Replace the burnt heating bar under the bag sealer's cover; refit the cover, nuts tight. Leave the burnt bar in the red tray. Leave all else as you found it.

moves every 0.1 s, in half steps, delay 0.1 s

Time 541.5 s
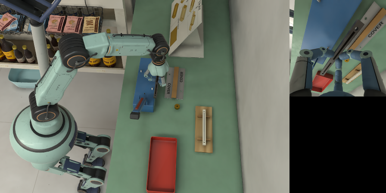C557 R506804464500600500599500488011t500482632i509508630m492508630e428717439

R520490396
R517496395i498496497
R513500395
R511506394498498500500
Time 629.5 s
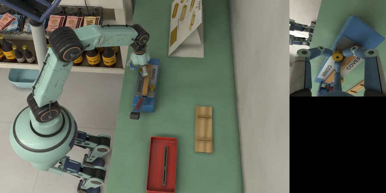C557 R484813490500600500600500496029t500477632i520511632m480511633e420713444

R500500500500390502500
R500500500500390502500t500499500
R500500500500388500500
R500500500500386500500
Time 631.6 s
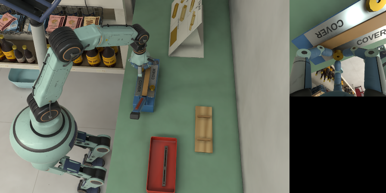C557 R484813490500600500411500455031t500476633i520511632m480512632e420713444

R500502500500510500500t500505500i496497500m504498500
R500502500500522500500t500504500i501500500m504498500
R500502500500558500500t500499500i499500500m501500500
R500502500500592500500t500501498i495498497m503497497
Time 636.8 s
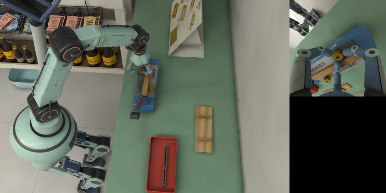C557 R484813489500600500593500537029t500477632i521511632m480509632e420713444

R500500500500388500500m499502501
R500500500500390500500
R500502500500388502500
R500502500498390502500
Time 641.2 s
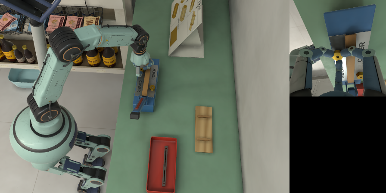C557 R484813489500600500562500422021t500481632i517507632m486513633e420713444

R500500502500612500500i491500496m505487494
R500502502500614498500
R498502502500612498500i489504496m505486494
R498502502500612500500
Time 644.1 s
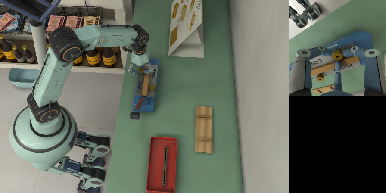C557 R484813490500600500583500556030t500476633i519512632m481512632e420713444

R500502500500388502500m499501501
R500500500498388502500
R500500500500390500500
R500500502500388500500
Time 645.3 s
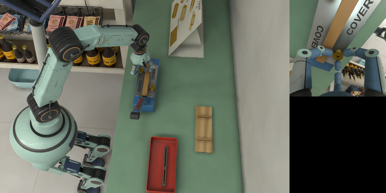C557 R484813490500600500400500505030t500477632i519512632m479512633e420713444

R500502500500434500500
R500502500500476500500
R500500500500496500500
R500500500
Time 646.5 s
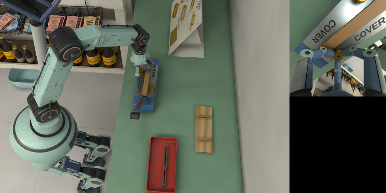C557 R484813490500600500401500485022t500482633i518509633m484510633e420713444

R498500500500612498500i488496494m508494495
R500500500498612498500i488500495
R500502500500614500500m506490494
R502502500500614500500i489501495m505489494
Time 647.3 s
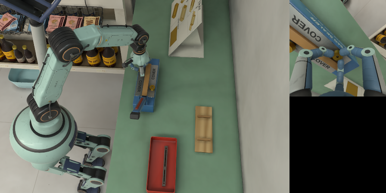C557 R484813490500600500495500600021t500481632i516505632m489516632e420713444

R504502499500614500500i492502497
R503502496500614500500i497499498m498483495
R503502496500612498500
R503502492500614498500t500509495i499498500m495483497
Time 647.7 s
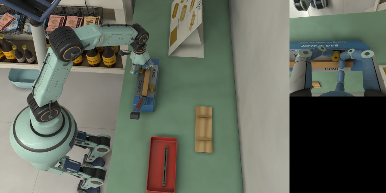C557 R484813491500600500570500571018t500479633i510510629m495516630e421714445

R501500490500614498500t500508496i498495498m493485499
R499498492500614498500i498497499m491485500
R499502492502612500500t500509494i497498497
R497502492502614500500t500512494i493498497m492485502
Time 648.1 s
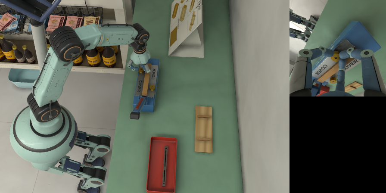C557 R484813491501600499600499505015t500480633i512506630m498514627e421714445

R495502489500612500500t500510495
R493500489500612500500t500509496i494498498m494490501
R491502489500614500500
R491502491500614498500t500508497i494499499m495490501
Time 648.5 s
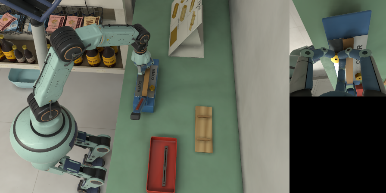C557 R485813490500600500563500422010t500484632i510502628m502512626e421714445

R491502493500614498500m495490501
R490502497500614500500t500505498i493501499
R490502499500614500500t500505498m495490501
R490502499500612500500i492502499m495491501
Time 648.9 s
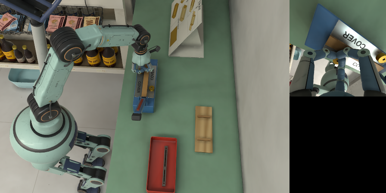C557 R485813490500600500484500401004t500489630i509498627m504510626e421714445

R488502500500604500500
R490504503500564500500t500505498m496491500
R490504503500522500500
Ri491503498
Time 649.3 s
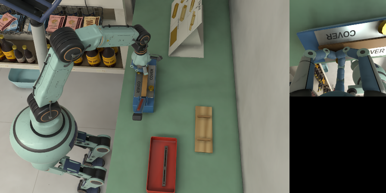C557 R485813489500600500432500426004t500489631i509497628m504508627e421714444

Rt500503502i496506505m492494506
R500500502500500500500i496506504
Rt500504501i495505504
R498504502t500506499
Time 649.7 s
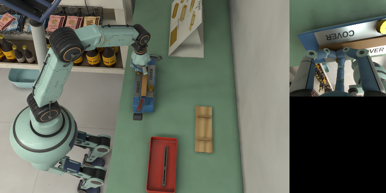C557 R485812489500600500431500428003t500490634i509498632m503509630e421714444

Rt500503497i496504499m496492501
Rt500506495i492502496m499490498
R496502501t500506494i492501495m501492497
R494488503500498500500t500499497i498505498m494496500
R492476503500494500500t500488501i508511501m483503502
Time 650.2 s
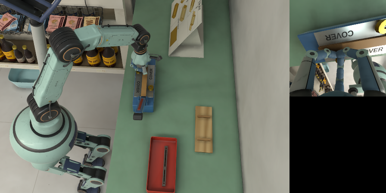C557 R485812489500600500431500428001t500491633i509499631m501507631e421714444

R494480501500484500500t500484501i514514502m478507502
R494492499500466500500t500486501i513511502m482507502
R494498499500432500500t500493499m489504501
R492498499500404500500t500498499i503502500m496501500
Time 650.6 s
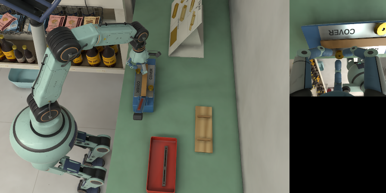C557 R483809489500600500446500416031t500475633i520512633m480512633e419712443

R492498499500392502500
R494498501500392502500
R494498501500392502500t500501500i499500500m501500500
R492498499500390500500
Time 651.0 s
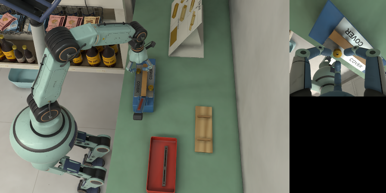C557 R482808489500600500523500403034t500475633i522513633m478513633e417712443

R492498499500390500500
R494498501500402502500
R498498502500444502500
R500500500
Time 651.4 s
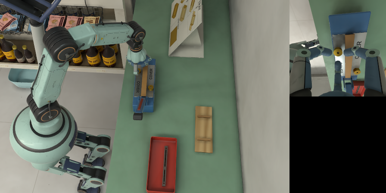C557 R480808489500600500582500443033t500475633i521513633m479513633e416711442

hold
hold
R500504498500494500500
R499510494500488500500
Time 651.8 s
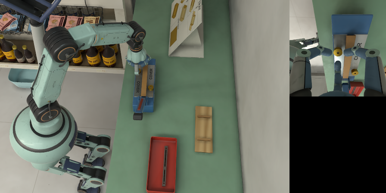C557 R480808489500600500584500445033t500475633i521513633m479513633e416711442

R499516496500488500500
R500520498
R500520500500496500500
R500514500
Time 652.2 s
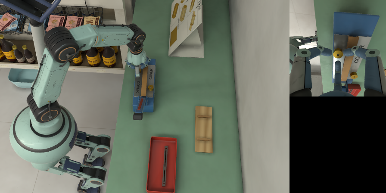C557 R480811488500600500587500451033t500475633i521513633m479513633e417711442

hold
hold
hold
R500500500500502500500t500505500i496497500m504497500
R500500500500504500500
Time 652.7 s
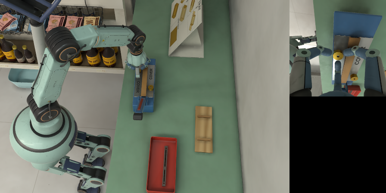C557 R480813488500600500588500452033t500476633i521513633m479513633e418712443

R500500500500508500500i496497500m504497500
R500500500500516500500t500503500i495497500m504497500
R500500500500548500500t500503500i495497500m504498500
R500500500500584498500t500503500i500500499m501500500
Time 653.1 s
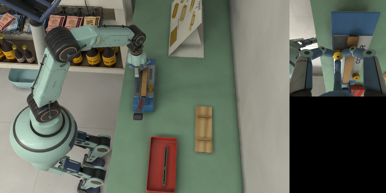C557 R480813488500600500582500442022t500481633i517509633m483509633e418712443

R498502500500598498500t500501498i495499496m504497497
R498502500500602500500t500504496i489498493m508493493
R500502500500602500500t500506495i487495492m510491492
R500502500500600500500t500504498i490498496m506494496
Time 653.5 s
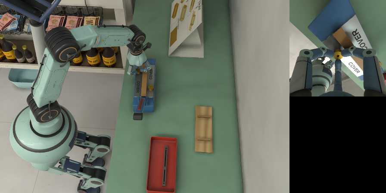C557 R480812488500600500532500405021t500482632i517508632m485510632e418712443

R498502500500588498500i488500495
R498504500500572498500t500504498i486503494m505490495
R498504500500556500500t500505497i484505493m505487494
R498504500500544500500i483507493m505485494
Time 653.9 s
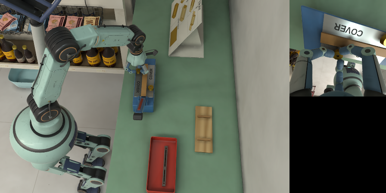C557 R480812488500600500463500407022t500482632i519501632m488515632e417712443

R498504500500526500500t500506497i482508493m504482493
Rt500506497i481509493m504480493
hold
hold
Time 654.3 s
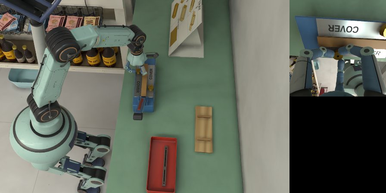C557 R481812488500600500450500413022t500482631i518499632m488517632e418712443

R496504499t500503498i492502496m503489496
Rt500500499i501500500m501500500
Rt500498500i502501500m498501500
R496500499t500496500i504503500m496503500
R498490500t500489502i511510501m489504501
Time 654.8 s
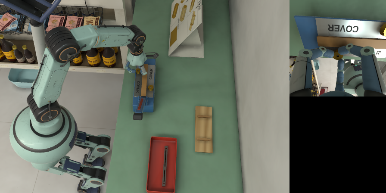C557 R480813488500600500449500414024t500481631i520499632m488517631e418712443

R498478500t500489502i509514501m489501501
R489462494t500493501i505512501m490498501
R476448487i500507500m494497500
R451438473i498503500m497497500
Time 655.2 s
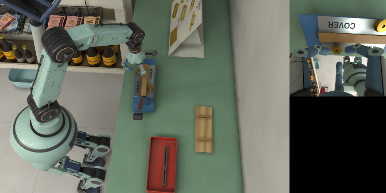C557 R478807487500600500449500414044t500470633i528512633m476517633e415710441

R433436462i498502500
R425442459
R429454462
R447470473498502502500
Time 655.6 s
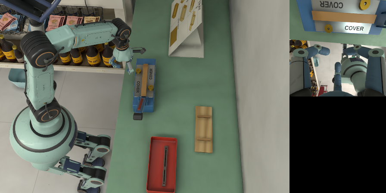C557 R466795481501600501450501414044t500470632i526515633m474515632e401704431

R470482484
R487492492
hold
hold
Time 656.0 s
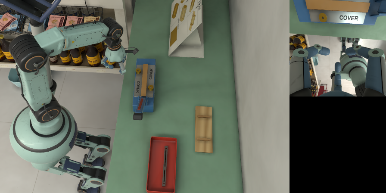C557 R458790476500600500449500414044t500470632i526515633m474515632e393703425

R500500500
hold
hold
hold
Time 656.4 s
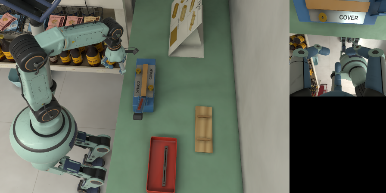C557 R458790476500600500449500414044t500470632i526515633m474515632e393703426

hold
hold
hold
hold
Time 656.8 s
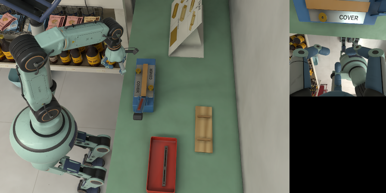C557 R458790476500600500449500414044t500470632i526515633m474515632e393703426

done
